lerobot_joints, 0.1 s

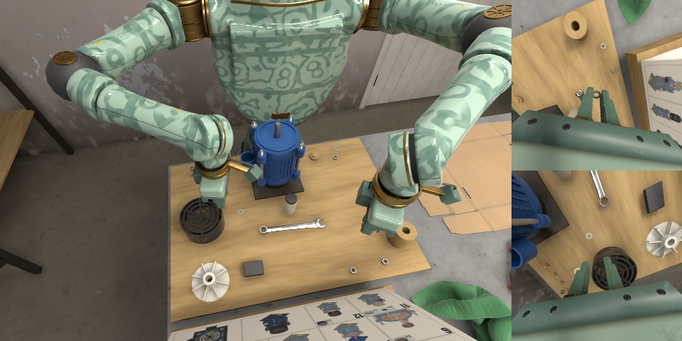R joints 102 43 -99 109 -121 98 -46, 469 -181 925, 0 1 -100, 99 -13 0, 27. L joints 115 19 -113 73 -99 92 -94, 584 119 975, 1 0 -100, 90 -44 1, 14. Torso joints 286. Base. Camera 800 -112 1483, -59 2 -81, 7 100 -2
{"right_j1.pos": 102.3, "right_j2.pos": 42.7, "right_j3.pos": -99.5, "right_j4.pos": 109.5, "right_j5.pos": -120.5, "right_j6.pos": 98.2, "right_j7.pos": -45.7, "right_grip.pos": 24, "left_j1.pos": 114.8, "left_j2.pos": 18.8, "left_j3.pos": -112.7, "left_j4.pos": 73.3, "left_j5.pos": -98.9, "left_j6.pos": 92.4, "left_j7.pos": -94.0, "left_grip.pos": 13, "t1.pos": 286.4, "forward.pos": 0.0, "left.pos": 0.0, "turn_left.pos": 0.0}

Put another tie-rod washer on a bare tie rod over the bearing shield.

{"right_j1.pos": 102.3, "right_j2.pos": 42.7, "right_j3.pos": -99.5, "right_j4.pos": 109.5, "right_j5.pos": -120.6, "right_j6.pos": 98.2, "right_j7.pos": -45.7, "right_grip.pos": 24, "left_j1.pos": 119.5, "left_j2.pos": 19.8, "left_j3.pos": -110.7, "left_j4.pos": 84.8, "left_j5.pos": -98.5, "left_j6.pos": 94.6, "left_j7.pos": -88.0, "left_grip.pos": 0, "t1.pos": 286.4, "forward.pos": 0.1, "left.pos": -0.1, "turn_left.pos": 0.0}
